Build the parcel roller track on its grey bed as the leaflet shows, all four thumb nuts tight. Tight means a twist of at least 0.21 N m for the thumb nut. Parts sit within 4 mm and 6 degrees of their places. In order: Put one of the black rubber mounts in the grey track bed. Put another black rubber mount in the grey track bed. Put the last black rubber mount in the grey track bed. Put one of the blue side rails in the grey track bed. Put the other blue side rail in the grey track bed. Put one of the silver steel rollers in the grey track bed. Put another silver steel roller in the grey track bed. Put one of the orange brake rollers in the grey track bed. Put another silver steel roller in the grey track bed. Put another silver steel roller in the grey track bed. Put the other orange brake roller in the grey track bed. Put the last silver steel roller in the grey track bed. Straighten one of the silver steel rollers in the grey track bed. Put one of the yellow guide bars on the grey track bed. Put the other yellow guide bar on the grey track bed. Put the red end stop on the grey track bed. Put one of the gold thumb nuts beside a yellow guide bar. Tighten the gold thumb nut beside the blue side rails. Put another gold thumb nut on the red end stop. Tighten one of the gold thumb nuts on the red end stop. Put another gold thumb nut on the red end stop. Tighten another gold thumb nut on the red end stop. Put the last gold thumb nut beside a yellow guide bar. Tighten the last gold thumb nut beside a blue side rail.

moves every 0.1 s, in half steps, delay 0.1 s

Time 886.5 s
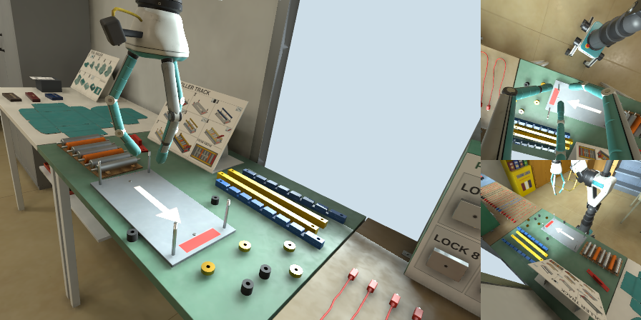C523 R473544355500600500437500578040t500474699i523513700m477513700e461459267

hold
R501496498
R507494492501502498500
R517490487504506498500
R527486479505510499500
R539482470508512498500
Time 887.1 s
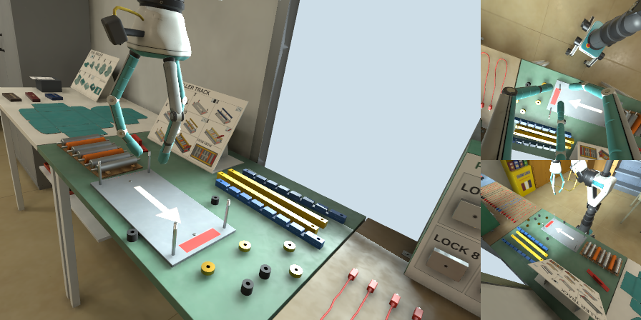C523 R475543354500600501439499579040t500474699i523513700m477513700e460461264

R550480460509514496500e492524444
R558478451511516497500e488528434
R562480439511518497500e489536428
R567482431513522498500e492548420
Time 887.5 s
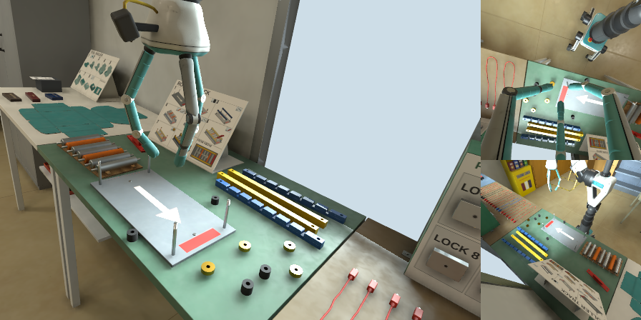C523 R485539346502600508446495584040t500474699i523513700m477513700e458465253

R571488421514522499500e494558417
R571496417516522500500e495568415
R570506414515522502500e497578416
R569518413516522505500e500588423
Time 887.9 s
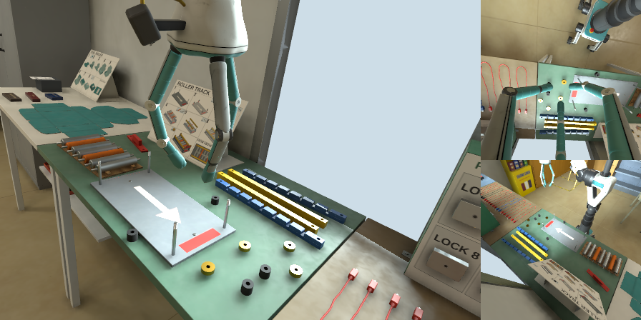C523 R498538332503598517458486590040t500474699i523513700m477513700e457477238

R564530417516520508500
R560544424515516509500
R555558433514514511500e519614446
R550570448513510513500e526620460
